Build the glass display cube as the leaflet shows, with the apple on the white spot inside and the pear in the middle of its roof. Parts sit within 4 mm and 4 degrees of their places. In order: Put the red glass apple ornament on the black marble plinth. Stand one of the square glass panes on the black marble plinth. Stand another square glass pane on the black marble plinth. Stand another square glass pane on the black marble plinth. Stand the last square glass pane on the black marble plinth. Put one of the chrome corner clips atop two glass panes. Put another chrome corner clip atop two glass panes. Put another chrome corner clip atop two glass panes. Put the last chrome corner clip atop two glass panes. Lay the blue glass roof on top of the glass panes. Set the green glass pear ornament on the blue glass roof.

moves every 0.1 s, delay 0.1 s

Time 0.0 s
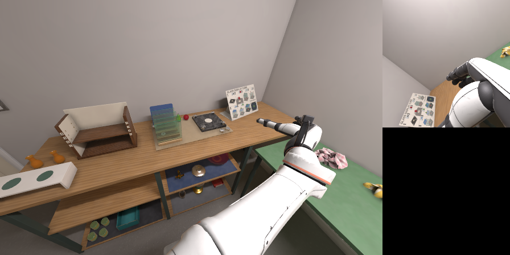C536 R593571360492518598600504508136t521485675i530648677m506649678r482650673l460647646e478555239

hold
B502497500
B507491500
B515482500
B522473500
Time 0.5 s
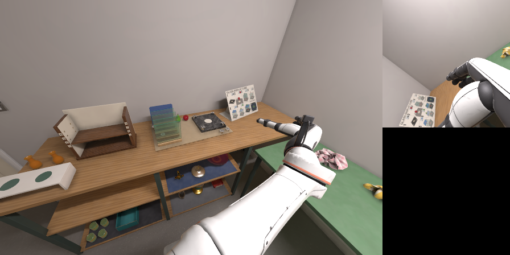C535 R593571360492518598600504508136t521484675i530648677m506649678r482650673l460647646e478555239

B528465499
B533458499
B536454499
B539451500
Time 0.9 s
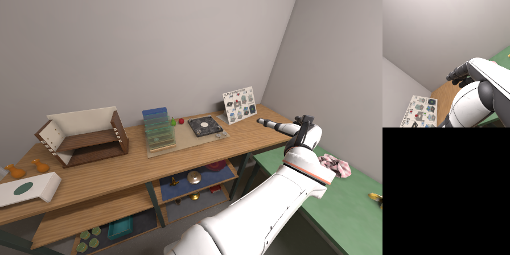C536 R593571360492518598600504508136t521484675i530648677m506649678r482650673l460647646e477555236

B540449500
R500500501 B541448499
B540450499
B537455500
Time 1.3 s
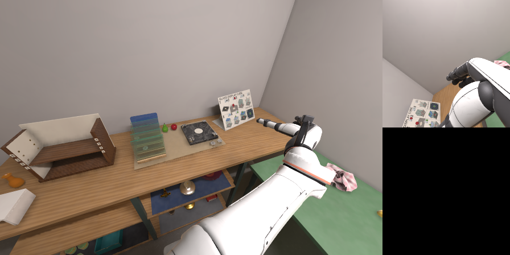C536 R593571360492518598600504508136t521484675i530648677m506649678r482650673l460647646e478555239

B532460500
B528465499
B521474499
B514482500
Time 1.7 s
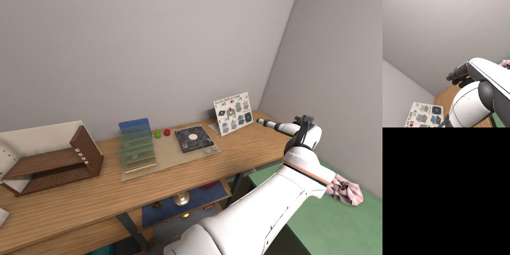C536 R593571360492519598600504508136t521484675i530648677m506649678r482650673l460647646e477555237

B507491500
hold
hold
hold
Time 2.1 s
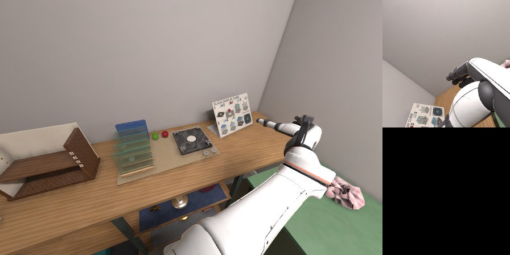C536 R593571360492518598600504508136t521484675i530648677m506649678r482650673l460647646e478555239

hold
hold
R500497501
R500490500e500491500
R500482500e500482500
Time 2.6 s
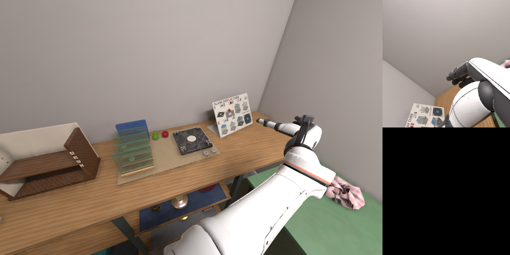C536 R593571360492518598600504508136t521484675i530648677m506649678r482650673l460647646e478555239

R500476500e500477500
R500475501e500478500
R501476501e500479500
R501479501e500480501
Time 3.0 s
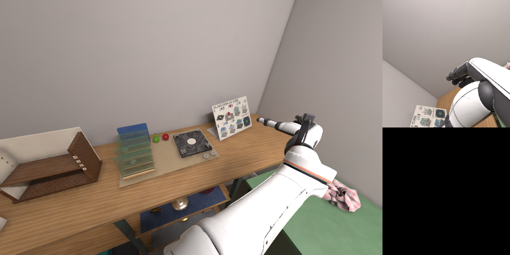C536 R593570360492518598600504508136t521484675i530648677m506649678r482650673l460647646e478556239

R500481500e500481500
R500481500e499480500
R500483500e500479500
R500489501e501482500
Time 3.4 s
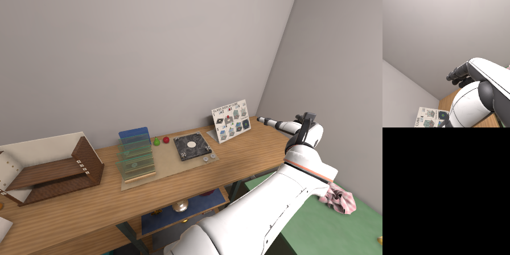C536 R593569360492518598600504508136t521484675i530648677m506649678r482650673l460647646e478556239

hold
hold
hold
hold
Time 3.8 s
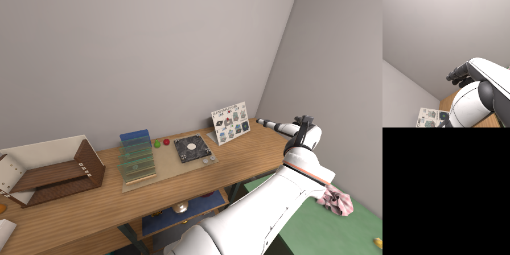C536 R593571360492519598600504508136t521484675i530648677m506649678r482650673l460647646e478555239

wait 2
Ri501500500r500493501l500499500
Ri502500500m501500500r500461498l502479508
Ri503500500m503500500r502416467l507436502
Rr503418431l510412468
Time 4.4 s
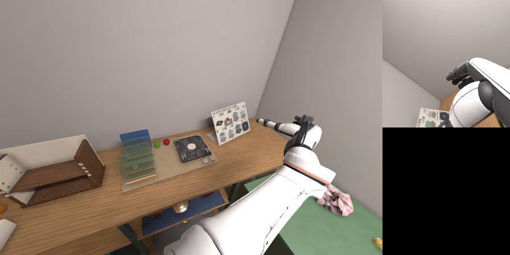C536 R593571360492518598600504508136t521485675i531648677m506649678r482637674l461642648e478555239

Rm502500500r503452426l507433435
Ri501500500r502489459l503474440
Rl500500468
Rr500500497l501501494
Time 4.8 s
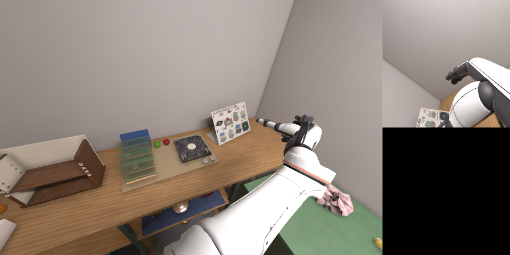C536 R593571360492518598600504508136t521484675i533648677m509649678r486556598l469553594e478556239

R504503502499500500500t500504501i500493501m500496500r500501495l501500497
R513510505497501501500t500510501i500487501m500490500
R523518508495502501500t500511501i500486500m500488500
R531527511494503502500t500513500i500489500m500488500
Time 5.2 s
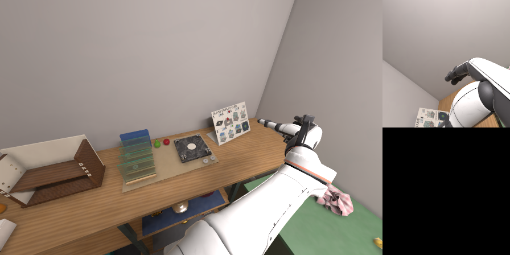C536 R596573361492521598600504507133t522489676i533641678m509645678r486557594l470555585e480553241

R535532512493504502500t500512500i500489500m500488500
R538535512491505501500t500513500i500487500m500488500
R538535511490505500500t500513500i500489500m500488500
R538536511489505499500t500505500i500495500m500489500
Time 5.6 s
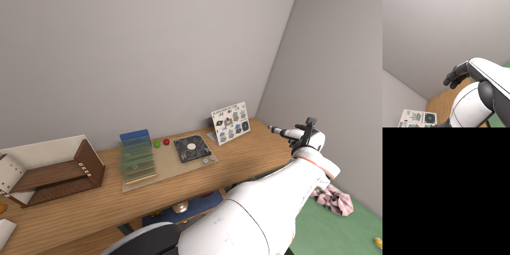C536 R608585365495529595600507503105t522503676i533627678m509631678r486557594l470555585e495543250

R532534515489503498500t500504500i500498500m500495500
R517529527489499497500t499500500m501500500
R501524538489496496500t500506500i500496500m500499500r500500498l500500498
R484516543491493496500t500503500i500499500m500498500r500501500l500500499
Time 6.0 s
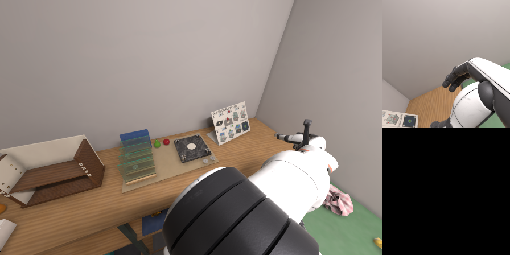C536 R623602373497546589600505500086t521512677i533619678m509620678r486557594l470555585e512536260

R471510544494490497500t500505500i500498500m500497500r500500499
R465505541496489497500t500499500i500501500m500499500r500500501l500500501
R462504539496489497500t500499500
R460504537496489497500t500499500
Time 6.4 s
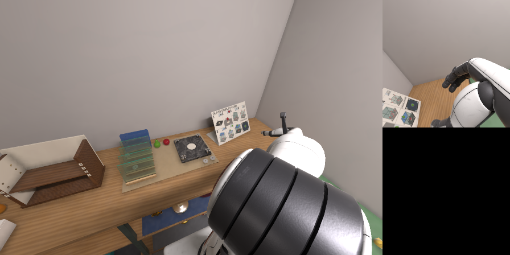C536 R612609391488556582599501514080t521516677i533617678m509618678r486557593l470555584e521534264

R459503536497489497500
R456503534498489497500
R454502533498488497500
R455501530498488497500
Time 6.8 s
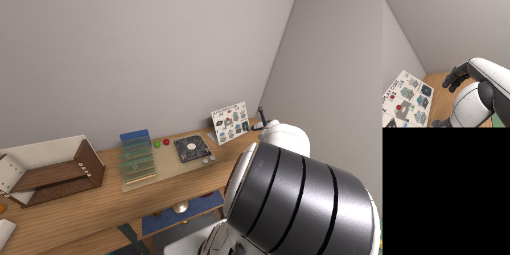C536 R594612406478561576596497529082t521515677i533618678m509618678r486557594l469555585e525534267

R453503529498488497500
R452503528498489497500
R452503526498489497500
R451504525498489497500
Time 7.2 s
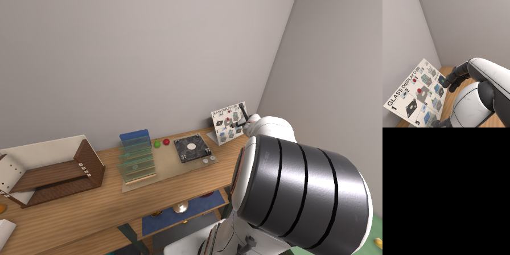C536 R574613419470566569589494545082t521515677i533618678m509618678r486557594l469555585e528534271

R452505523498489497500
R451507523498489496500
R450508523498489495500
R452511522497490495500
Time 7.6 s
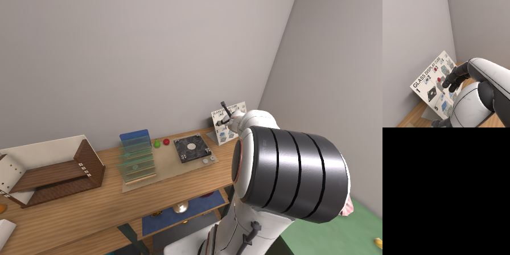C536 R553616429463570561580491559082t521515677i533618678m509618678r486557594l469555585e529534277

R451512522497490494500
R452513521497490494500
R453513519497490494500
R452514518497490494500
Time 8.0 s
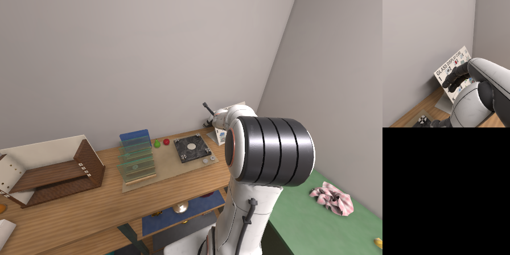C536 R532623438462577552570487571082t521515677i533618678m509618678r486557594l469555585e529535287

R451514517498490494500
R450516515498491494500
R454515513498492494500
R464512510499493495500
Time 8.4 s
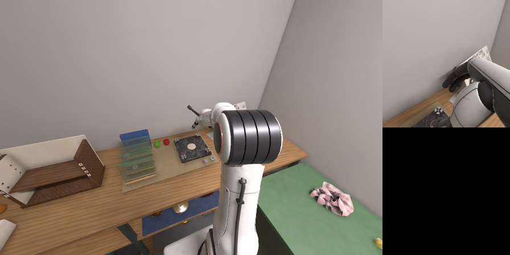C536 R510631445463583543557484580082t521515677i533618678m509618678r486557594l469555585e526538297

R474508506500495497500
R479507504500496497500
R483505504500497498500
R490503503500498499500
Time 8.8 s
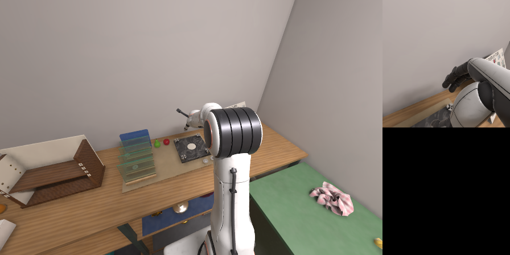C536 R497637448465586538549482585082t521515677i533618678m509618678r486557594l469555585e522541304

R495501500
hold
R501498499500500500500
hold
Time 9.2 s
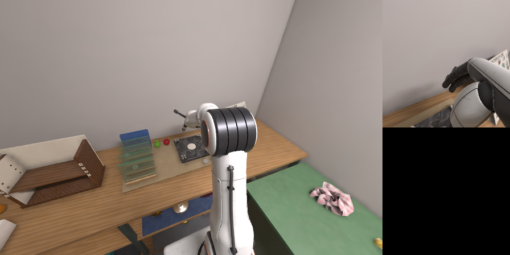C536 R494638449466586537547482586082t521515677i533618678m509618678r486557594l469555585e521542305

hold
hold
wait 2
R501498498
hold
